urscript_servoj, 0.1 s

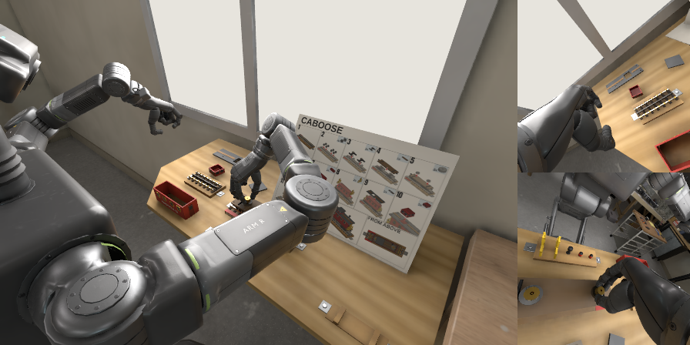R joints 87 13 -81 64 118 -98 -96, 463 -13 77, 0 1 -100, -87 50 0, 12, tips 15 31 125, 24 58 127, 6 58 126, -10 40 66, -21 39 60. L joints 78 73 -51 120 72 -86 43, 449 326 198, 0 0 -100, -100 0 0, 23, tips 17 -20 106, 17 -74 107, 6 -44 74, -10 -40 66, -21 -39 59. Torso joints 264. Base. Camera 26 -451 586, 62 55 -56, 65 -76 -3
servoj([1.5164, 0.2205, -1.4145, 1.1109, 2.0575, -1.7181, -1.6729]) # right
rq_move(223) # right
set_thumb([0.015, 0.031, 0.125]) # right
set_index([0.024, 0.058, 0.127]) # right
set_middle([0.006, 0.058, 0.126]) # right
set_ring([-0.010, 0.040, 0.066]) # right
set_little([-0.021, 0.039, 0.060]) # right
servoj([1.3675, 1.2680, -0.8987, 2.0949, 1.2542, -1.5039, 0.7500]) # left
rq_move(193) # left
set_thumb([0.017, -0.020, 0.106]) # left
set_index([0.017, -0.074, 0.107]) # left
set_middle([0.006, -0.044, 0.074]) # left
set_ring([-0.010, -0.040, 0.066]) # left
set_little([-0.021, -0.039, 0.059]) # left
set_torso([0.264])
set_base([0.000, 0.000, 0.0000])

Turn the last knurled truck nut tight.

servoj([1.5196, 0.2178, -1.4179, 1.1085, 2.0530, -1.7197, -1.6711]) # right
rq_move(255) # right
set_thumb([0.016, 0.040, 0.123]) # right
set_index([0.023, 0.053, 0.125]) # right
set_middle([0.006, 0.056, 0.126]) # right
set_ring([-0.010, 0.040, 0.065]) # right
set_little([-0.021, 0.039, 0.059]) # right
servoj([1.3673, 1.2676, -0.8990, 2.0932, 1.2541, -1.5029, 0.7490]) # left
rq_move(192) # left
set_thumb([0.016, -0.020, 0.107]) # left
set_base([0.000, 0.000, 0.0002])
